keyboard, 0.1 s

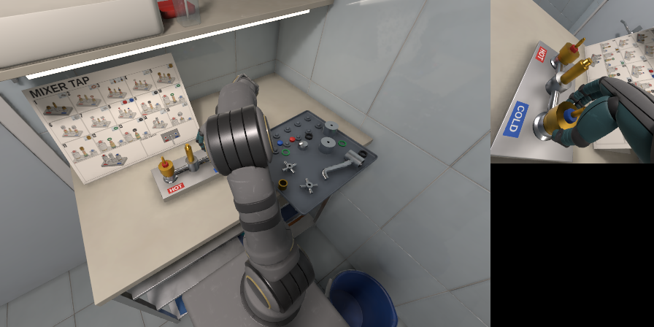R -106 509 501, 0 100 0, -99 0 -12, 36, tips 13 13 105, 20 62 106, 5 61 105. Base. Head -34 50. Camera 591, 0 76 64, 100 0 0

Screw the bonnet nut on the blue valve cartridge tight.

> e12 x15 thumb 0 2 -1
